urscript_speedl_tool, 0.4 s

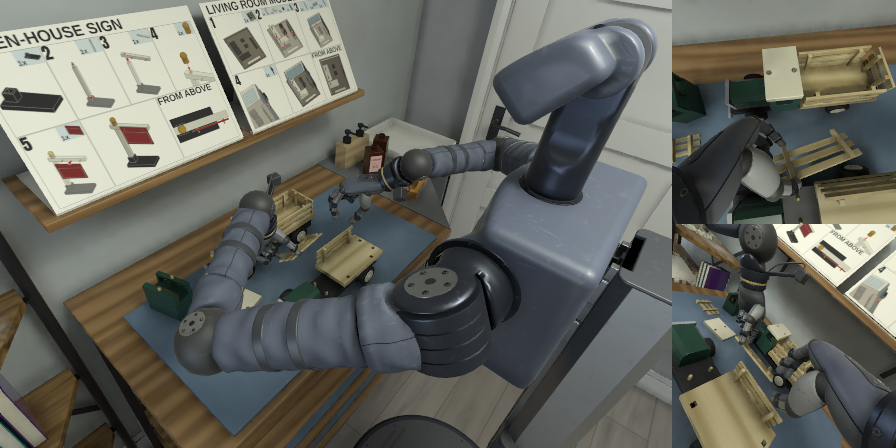R 50 618 794, -26 97 2, -94 -26 20, 27, tips 15 26 125, 24 67 126, 7 68 126, -10 41 66, -21 40 59. L -94 697 734, 62 77 15, 76 -54 -37, 35, tips 15 -11 124, 14 -77 125, 6 -45 63, -10 -42 56, -22 -42 51. Base. Camera 820, 3 63 78, 100 -5 0

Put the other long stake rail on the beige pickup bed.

speedl(in_tool([0.170, 0.146, 0.028, -0.30, -0.01, 0.13]), a=5) # right
rq_move(183) # right
set_thumb([0.000, 0.000, 0.000]) # right
set_index([0.000, 0.000, 0.000]) # right
set_middle([0.000, 0.000, 0.000]) # right
set_ring([0.000, 0.000, 0.000]) # right
set_little([0.000, 0.000, 0.000]) # right
speedl(in_tool([-0.047, 0.029, -0.052, -0.44, 0.19, -0.39]), a=5) # left
rq_move(203) # left
set_thumb([0.000, 0.000, 0.000]) # left
set_index([0.000, 0.000, 0.000]) # left
set_middle([0.000, 0.000, 0.000]) # left
set_ring([0.000, 0.000, 0.000]) # left
set_little([0.000, 0.000, 0.000]) # left
set_base([0.000, 0.000, 0.000])
